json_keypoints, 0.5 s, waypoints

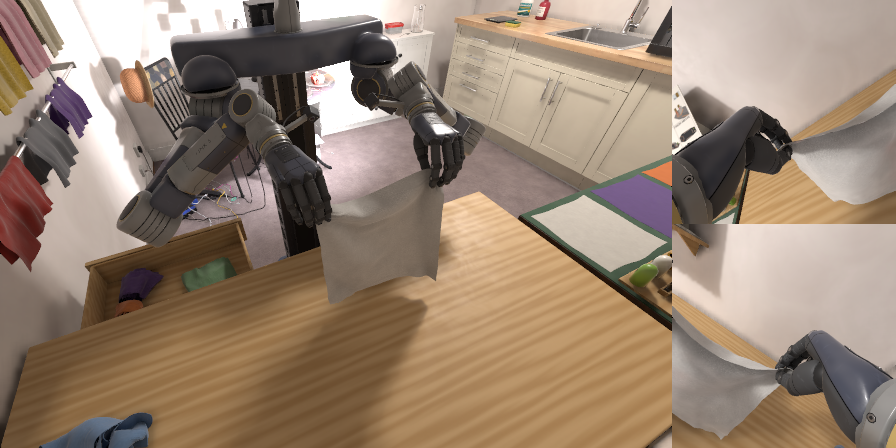R 471 -97 1084, 46 14 -88, 87 11 47, 0, tips 15 43 123, 21 55 126, 4 53 124, -12 49 121, -28 51 109. L 465 146 1082, 46 -12 -88, -88 6 -47, 0, tips 16 -43 121, 21 -57 124, 4 -59 124, -13 -56 122, -27 -58 110. Base. Camera 879 -232 1449, -69 27 -67, 39 92 -3
{"right": {"points": [416.1, -114.2, 1188.9, 462.1, -97.9, 1078.8, 479.5, -95.7, 1088.2], "thumb": [15.0, 42.7, 123.1], "index": [20.6, 55.0, 125.6], "middle": [4.0, 53.3, 124.1], "ring": [-12.4, 49.5, 121.3], "little": [-27.6, 51.3, 109.2]}, "left": {"points": [409.3, 160.5, 1187.6, 456.0, 146.3, 1077.6, 473.6, 145.0, 1087.0], "thumb": [16.3, -43.5, 121.3], "index": [21.1, -57.2, 124.1], "middle": [4.1, -58.8, 123.9], "ring": [-12.7, -56.2, 121.7], "little": [-27.4, -58.2, 109.6]}, "base": [0.0, 0.0, 0.000]}

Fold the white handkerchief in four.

{"right": {"points": [416.5, -114.5, 1188.9, 462.3, -98.5, 1078.7, 479.8, -96.2, 1088.2], "thumb": [16.0, 48.9, 120.5], "index": [20.2, 48.8, 123.3], "middle": [4.1, 52.0, 123.5], "ring": [-12.4, 50.3, 121.3], "little": [-27.4, 52.2, 109.2]}, "left": {"points": [408.9, 160.6, 1187.1, 455.7, 146.3, 1077.1, 473.2, 145.0, 1086.5], "thumb": [16.3, -45.1, 121.0], "index": [20.9, -55.0, 123.2], "ring": [-12.8, -57.2, 121.7], "little": [-27.0, -58.9, 109.6]}, "base": [-0.1, 0.0, 0.000]}
